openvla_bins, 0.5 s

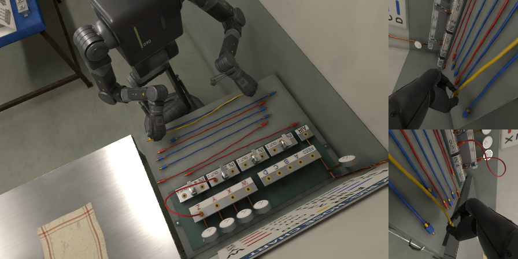R -189 36 1102, -46 54 71, 43 83 -36, 2, tips 17 35 124, 16 59 125, 6 44 63, -10 42 56, -22 41 51. L 281 -189 1159, 55 5 83, -47 -81 36, 2, tips 12 -34 124, 16 -58 125, 7 -45 63, -10 -41 57, -22 -41 51. Base. Camera 1076, -7 -37 -93

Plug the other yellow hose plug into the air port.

128 126 125 129 133 126 0 127 128 128 127 129 128 128 128 128 128 128 128 128 129 128 128 127 124 125 125 129 0 126 128 128 128 128 128 128 128 128 129 127 127 128 127 127 128 128 128
